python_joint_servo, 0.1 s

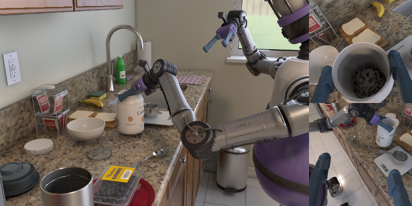R joints 62 70 -10 123 -60 82 19, 367 -248 1257, 39 74 -54, 73 -61 -30, 100. L joints 67 7 -49 83 -151 74 31, 677 -8 1085, 75 -33 -58, -40 -92 0, 95. Torso joints 225. Camera 269 1133 1438, 25 -92 -31, -97 -26 -1
right.servo_j([1.084, 1.217, -0.181, 2.145, -1.051, 1.428, 0.325])
right.gripper.move(0.100)
left.servo_j([1.174, 0.127, -0.849, 1.451, -2.630, 1.296, 0.533])
left.gripper.move(0.095)
torso.move(0.225)

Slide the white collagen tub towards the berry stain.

right.servo_j([1.084, 1.218, -0.180, 2.146, -1.051, 1.427, 0.326])
left.servo_j([1.171, 0.133, -0.848, 1.466, -2.630, 1.303, 0.536])
left.gripper.move(0.085)
